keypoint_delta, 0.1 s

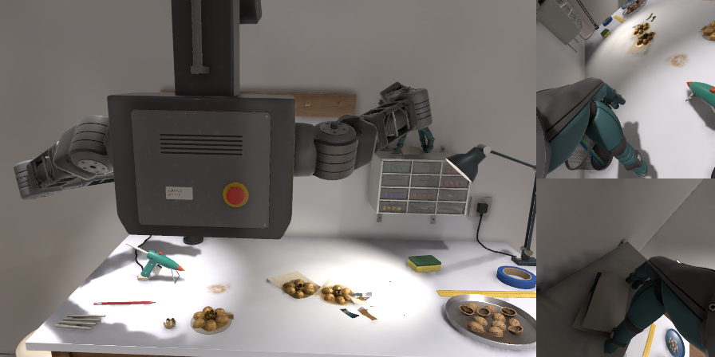R 535 247 1397, 0 100 1, 98 -1 21, 96, tips 15 -10 124, 21 104 125, 4 100 125, -12 97 121. L -333 506 1280, -4 100 1, -100 -4 0, 96, tips 15 11 123, 21 -104 125, 4 -105 125, -12 -105 122. Base. Camera 1395, 0 25 97, 100 -2 0

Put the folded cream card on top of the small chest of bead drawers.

R500506500504500501496500499t500502501i500498501m500500501r500500500 L500500500504500500495500500t500499500i500499500m500500500r500500500
